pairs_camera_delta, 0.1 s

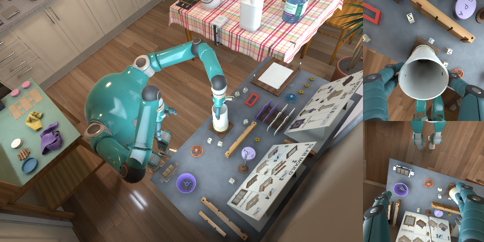R -71 16 990, 18 49 85, 41 -83 39, 126, tips 0 -75 146, 12 74 147, -12 74 147. L 211 -57 1144, 18 50 85, -28 85 -44, 74, tips 0 46 145, 12 -44 146, -12 -44 146. Base. Camera 1173, -18 -49 -85

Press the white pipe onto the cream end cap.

R: position x=+0 y=+0 z=+0 | L: position x=+1 y=+4 z=+7 grip=-15 thumb thumb_x=+0 thumb_y=-36 thumb_z=-8 index index_x=+0 index_y=+31 index_z=-6 middle middle_x=+0 middle_y=+31 middle_z=-6 | base forward=+0 left=+0 turn_left=+0.0
